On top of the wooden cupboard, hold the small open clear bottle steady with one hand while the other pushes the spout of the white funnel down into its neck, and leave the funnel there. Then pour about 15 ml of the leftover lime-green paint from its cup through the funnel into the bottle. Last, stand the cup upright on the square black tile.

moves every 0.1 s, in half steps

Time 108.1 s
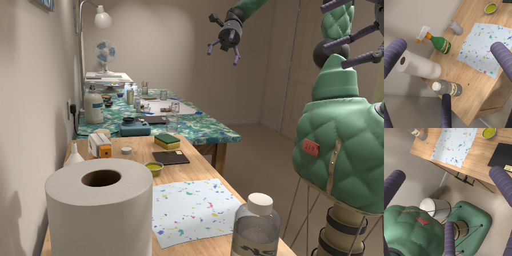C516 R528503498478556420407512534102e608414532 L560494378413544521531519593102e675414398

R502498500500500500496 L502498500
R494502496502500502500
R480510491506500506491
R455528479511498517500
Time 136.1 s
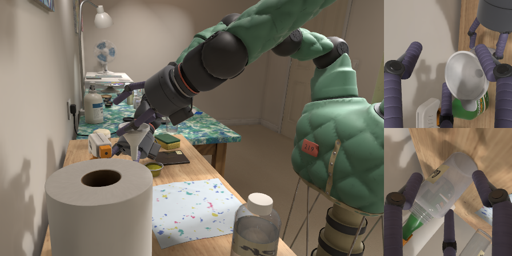C516 R459579395473565429523576560062e532484477 L468537389425557533561542567071e587453376

hold
hold
hold
hold
R504498502500500500505
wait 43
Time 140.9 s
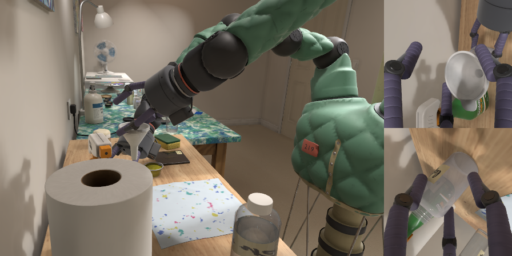C516 R459578395473565429523576560056e532484477 L468537389425557533561542567071e587453376

R512494507 L497500512
R521490513 L489504523
R535490522 L478514543498502500500
R542492530 L471522552496502498500
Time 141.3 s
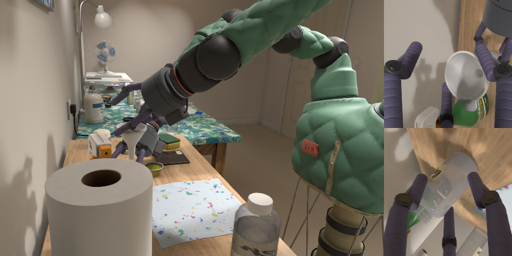C516 R462578397473565429523576560056e533481479 L465538393425558533562542567071e585454377

R542500528 L475528547
R533504522 L484526531
L495518514
hold
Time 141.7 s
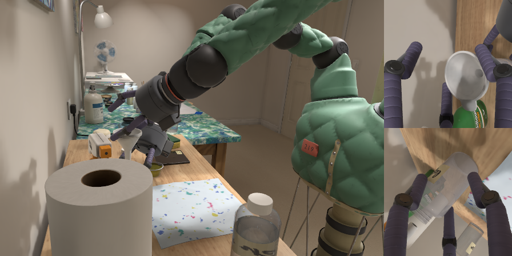C516 R467578400473565429523576560056e533477482 L462543398426559533562542566071e580458381

hold
hold
hold
L502506502
L502516502
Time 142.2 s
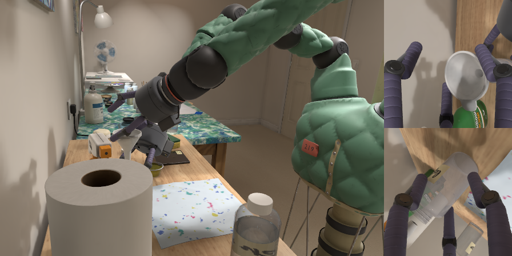C516 R467578400473565429523576560056e533477482 L462544398426559533562542566071e580458381

L502532502
L502540502
L504542502
L504536500
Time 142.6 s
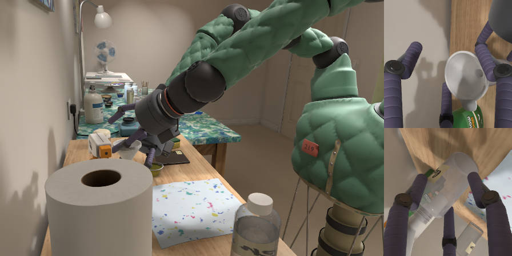C516 R467578400473565429523576560056e533477482 L462551399426559533562542566071e579463381

L504526500
R504500500500502500500 L504520500
L504514500
L504512502
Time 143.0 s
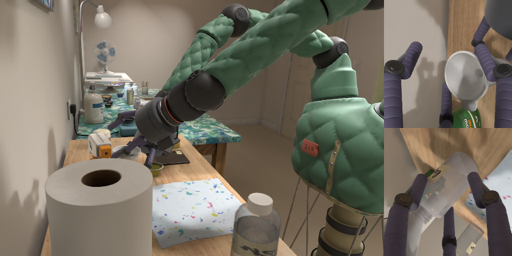C516 R467578400472564429523577560057e533477482 L461554398425558532562543566071e578466381

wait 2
L506510504
hold
R504498500
hold
L502498500500500500500
hold
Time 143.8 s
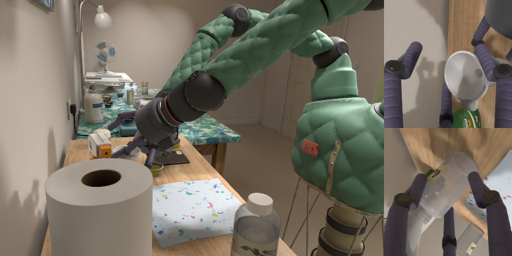C516 R467578400472564429524576560057e533477482 L461554398425558532562543566071e578467381

hold
hold
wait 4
L504498502500500500523
hold
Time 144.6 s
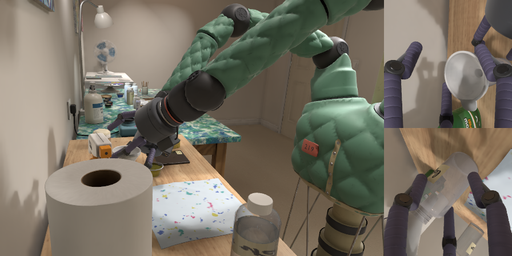C516 R467578400472565429524576560057e533477482 L461554398425558532562543566071e578467381

hold
hold
hold
L502494500
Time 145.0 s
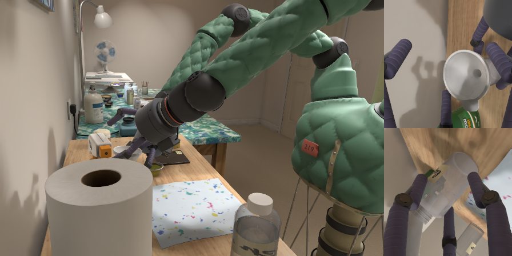C516 R467578400472564429524576560056e533477482 L462554398426558532562542566094e578467381

hold
hold
R504500500500500500521 L504496500
L512494499
L526488493
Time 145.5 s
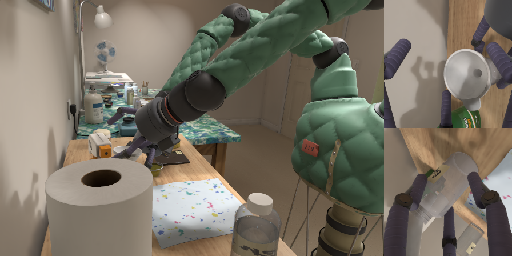C516 R467578400472564429524576560056e533477482 L462554398426558532562542566094e579466381

L545470485
R504492504 L560448471
R509480515 L570432458
R514468529 L571426446
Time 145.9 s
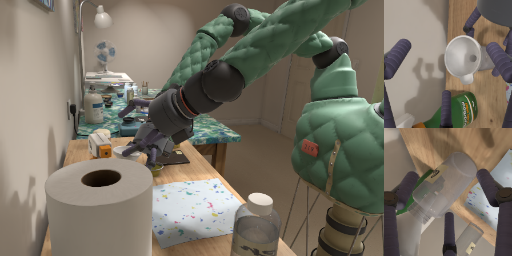C516 R467578401472565429524576560078e533476483 L470547394425558532562543566094e586458378

R525448553500498502500 L566426434
R534432572502494506500 L560428429
R546424579507486518500 L554432425
R558426575514476533500 L550438431
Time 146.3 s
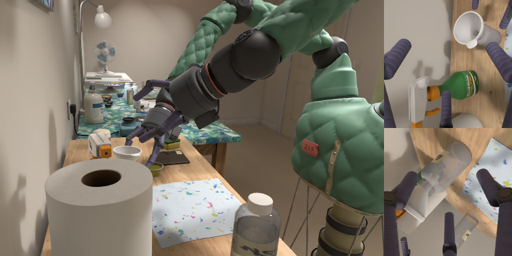C516 R472568411472564429519576562078e536464491 L481535382425558532562543566094e597447372

R568430570519466547500 L537452446
R574432566523458555500 L526466463
R574434566525454561500 L513480481
R575436564526452564500
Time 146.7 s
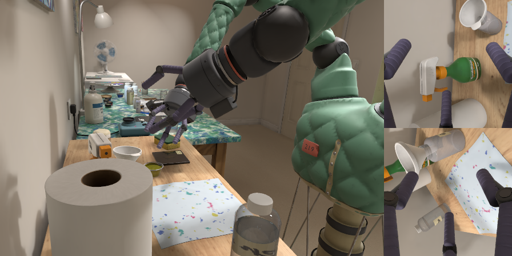C516 R484557423467564430481568571078e545449501 L486528374425558532562543566094e602443369

R569442562528452566500
R563450558530452566500
R553460551530452564500
R545470547532452564500
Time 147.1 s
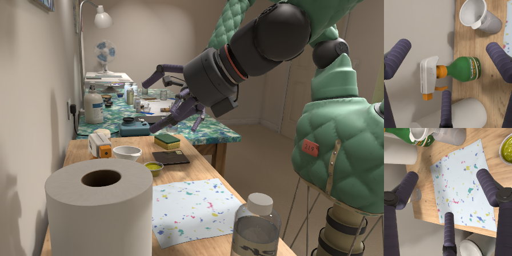C516 R494548433462562431439540569077e557440509 L486528374426558532562542566094e602442369

R534482542532454564500
R526490538534454564500
R516500533534454564500
R508508529537456562500
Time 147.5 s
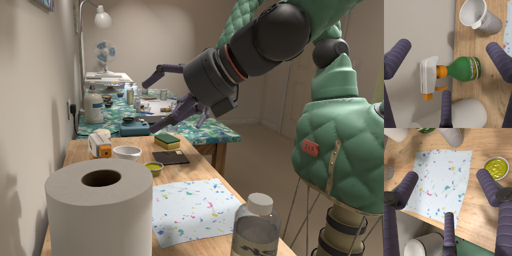C516 R499546440458560432415499552077e565438514 L486528374426558532562542566094e602443369

R501520524537456562500
R493528520539456562500
R483538517539456562500
R475546515541456562503
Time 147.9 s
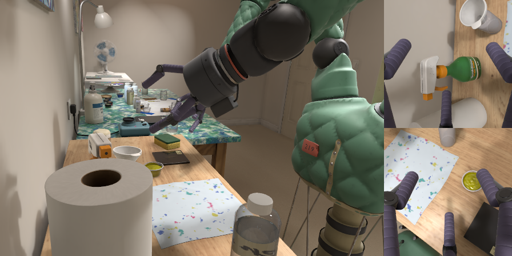C516 R498551444453559434413457524077e568444514 L486528374426558532562542566094e602443369

R463556512541458562500
R456566508541458560500e475574487
R452572505543460560500e469582482
R450572503541462558500e471584482
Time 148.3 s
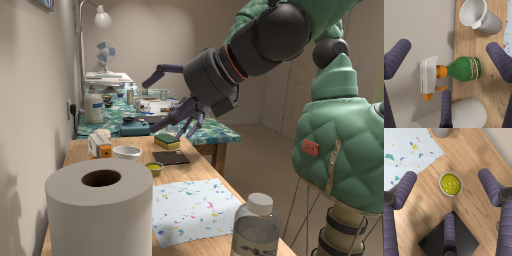C516 R490562445449557435433427489081e565456512 L486528374426558532562543566094e602442369

R454566503537466552500
R462554502530472544500
R472538502522480531500
R484524501515488521500
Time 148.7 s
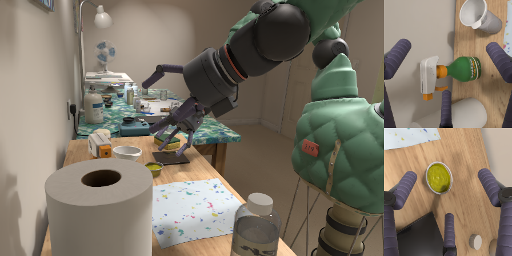C516 R483573445445555436459416463081e561469510 L486528374426558532562542566094e602443369

R492510502
R500502500504498504500
hold
R502496500
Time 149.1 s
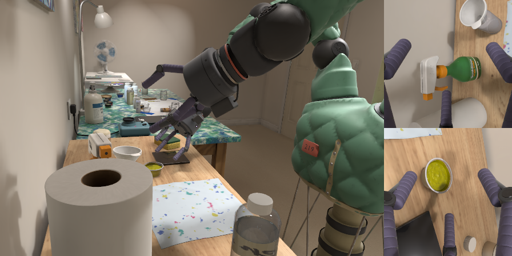C516 R482574445445554437464416459081e561471509 L486528374426558532562542566094e602442369

hold
hold
R496502494
R491508487500500502496
R481520475
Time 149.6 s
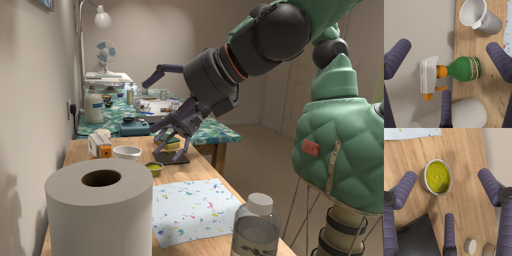C516 R480576444444554437464416459081e561472509 L486528374426558532562542566094e602443369

R474528466498502502500
R470532462
R470530464
R476522471
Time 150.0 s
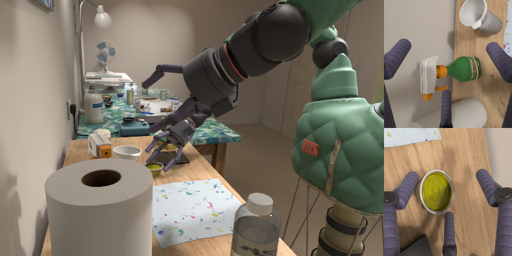C516 R475582438444553437464415460077e557479504 L486528374426558532562542566094e602443369

R483514477
R491506487
hold
hold
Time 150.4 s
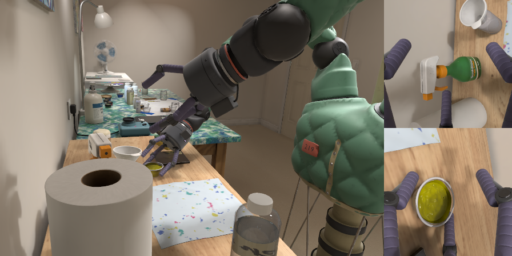C516 R473583435444553437464415460077e555482502 L486528374426558532562542566094e602442369

R502498500500500500480
hold
hold
hold
hold
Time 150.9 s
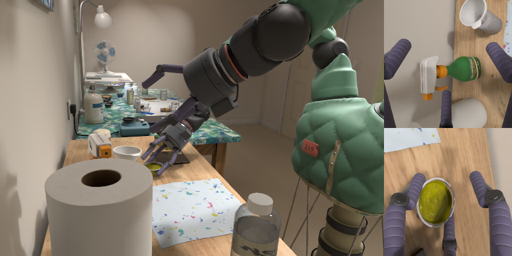C516 R473583435444553437464415460061e555482502 L486528373426558532562542566094e602442369

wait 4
R502496502500500500506
hold
hold
hold
R502496500
hold
hold
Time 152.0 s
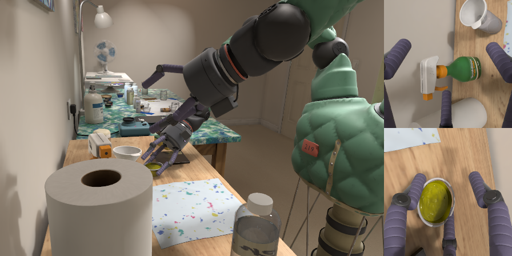C516 R473583435444553437464415460060e555482502 L486528374426558532562542566094e602442369

R502486500
R502472502500498500500
R504446502500496500500
R504424502500494502500
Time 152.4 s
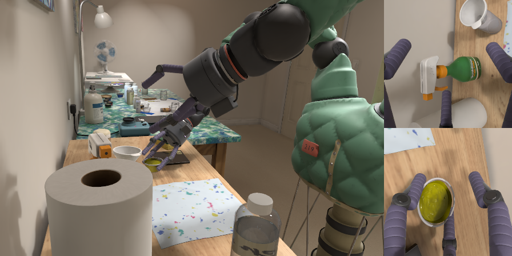C516 R473578436444553436465415460060e555479502 L486528374426558532562542566094e602442369

R502404498500492500500
R501392490500490500500
R497388476500490500500
R494394460500490500500
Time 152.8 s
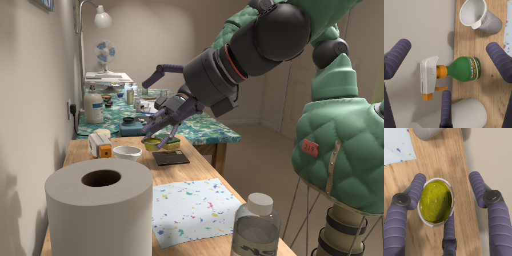C516 R473561433448553434467415458060e557466504 L486528374426558532562542566094e602442369

R489408439500488500500
R484420427500488500500
R481436415500488500500
R479446409500488500500
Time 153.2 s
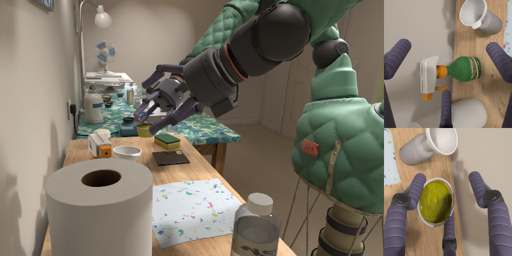C516 R470548420453554430470416455060e555458500 L486528374426558532562542566094e602443369

R479458409502490500500
R483470411506492498500
R486486421514496499500
R490500431518498497500
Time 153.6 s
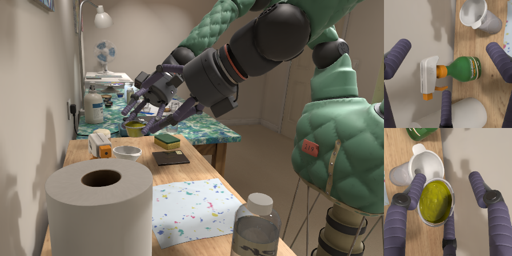C516 R466544405456558431471419450060e550456491 L486528373426558532562542566094e602442369

R493506450518500499500
R496506466514500499500
R499502484
hold
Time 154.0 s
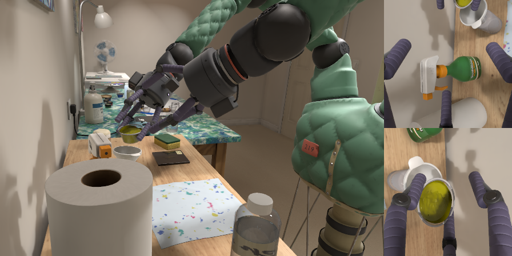C516 R465545399457564436471423443060e546454484 L486528373426558532562542566094e602442369

hold
hold
hold
hold
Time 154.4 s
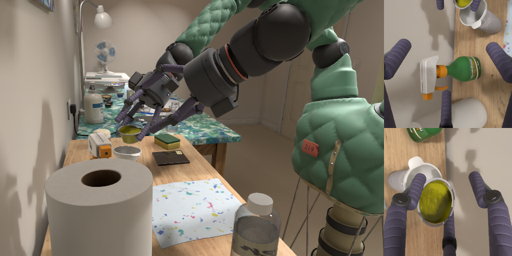C516 R465545399457564436471423443060e546454484 L486528373426558532562542566094e602442369

hold
hold
hold
hold
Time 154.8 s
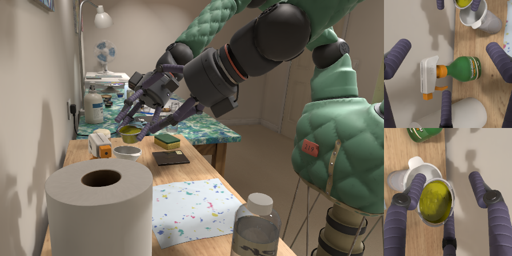C516 R465545399457564436471423443060e546454484 L486528373426558532562542566094e602442369

hold
hold
hold
hold
